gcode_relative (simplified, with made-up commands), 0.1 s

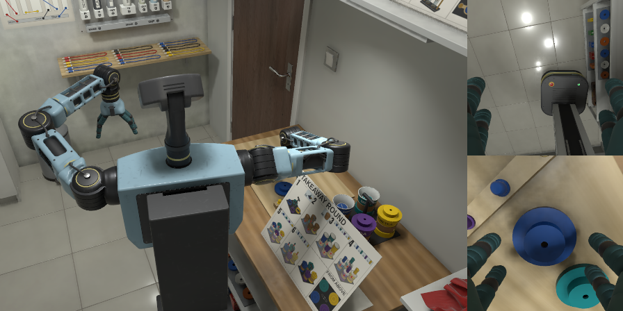R 414 -464 68, 0 0 -100, 50 86 0, 84, tips 19 -51 131, 19 50 131, -19 50 131, -19 -50 131. L 524 181 330, 0 0 -100, 0 -100 0, 112, tips 19 66 131, 19 -66 131, -19 -66 131, -19 66 131. Base. Camera -824 67 1207, 77 -19 -61, -23 -97 2

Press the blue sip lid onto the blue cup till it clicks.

T1 G91 G1 X0.0 Y-0.8 Z-10.8 A0.0 B0.0 C0.0 S76.9
T1 M100 (thumb) 0.1 5.0 0.0
T1 M100 (index) 0.0 -6.8 0.1
T1 M100 (middle) 0.0 -6.1 0.0
T1 M100 (ring) 0.0 6.6 -0.2
